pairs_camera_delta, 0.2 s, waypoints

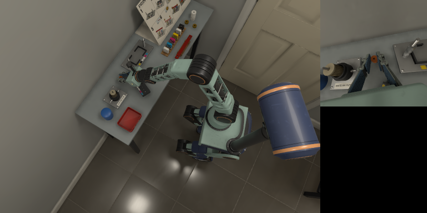R -233 -174 1325, -67 -7 74, 41 -87 28, 21. Base. Camera 1252, 0 -31 -95

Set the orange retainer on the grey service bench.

position x=+0 y=+4 z=+13 rotation rx=-0.1 ry=+0.1 rz=+0.0 grip=-6 | base forward=+0 left=+0 turn_left=+0.0
